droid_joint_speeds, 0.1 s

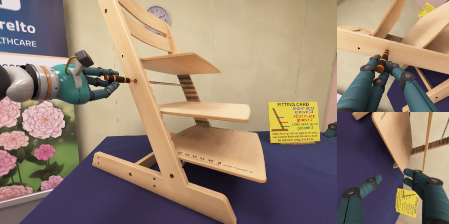R joints 33 104 -52 120 -1 -12 96, 492 -389 239, 83 25 -50, 47 15 87, 46, tips 0 -32 145, 12 31 147, -12 31 146. L joints 34 39 -15 118 23 -38 61, 589 148 374, 89 -45 -1, -27 -51 -82, 0, tips 0 -9 148, 12 -36 158, -12 -11 156. Torso joints 485. Base. Head 0 9. Camera 200 0 361, 99 0 -15, 0 -100 0

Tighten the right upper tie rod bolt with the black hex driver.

[0.00, 0.00, 0.00, 0.00, 0.00, 0.00, 0.00, 0.63, 0.000, 0.000, 0.000, 0.000, 0.000, 0.000, 0.000, 0.000, 0.000, 0.01, 0.00, 0.00, 0.00, 0.01, -0.01, 0.00, 1.00, 0.000, 0.000, 0.000, 0.000, 0.000, 0.000, 0.000, 0.000, 0.000, 0.000, 0.000, 0.000, 0.00, 0.00, 0.00]
